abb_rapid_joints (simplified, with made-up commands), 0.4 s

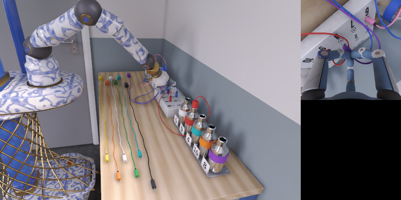R joints 40 55 37 95 12 7 -66, 696 -44 110, 60 30 -74, 63 39 67, 2, tips 0 -7 131, 9 4 132, -8 4 133. Torso joints 556. Base. Camera 320 -973 559, 25 85 -47, 97 -25 6
MoveAbsJ [39.9,55.4,37.4,94.7,11.6,6.9,-66.1], v10, fine, tool0;
g_MoveTo 1.5;
Set_thumb [0.0,-7.5,130.7];
Set_index [8.9,3.7,132.4];
Set_middle [-8.4,3.7,132.6];
Set_torso [555.9];
Set_base [0.0,0.0,0.0];

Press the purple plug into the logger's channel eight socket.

MoveAbsJ [40.9,56.4,38.4,94.1,11.7,8.0,-66.3], v10, fine, tool0;
g_MoveTo 0.0;
Set_thumb [0.0,-6.2,129.5];
Set_index [3.0,1.8,128.4];
Set_middle [-2.6,1.4,128.5];
